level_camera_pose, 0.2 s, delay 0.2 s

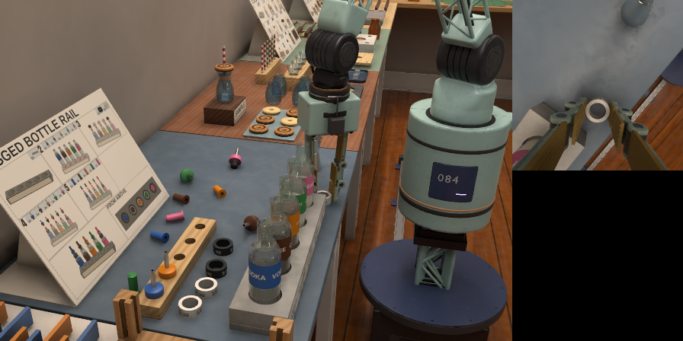R 159 638 1181, 0 100 0, 97 0 26, 40. Base. Camera 665, 0 44 90, 100 0 0
R540659545500600500597500526040 B500500500

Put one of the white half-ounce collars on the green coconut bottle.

R540656545500600500597500526028
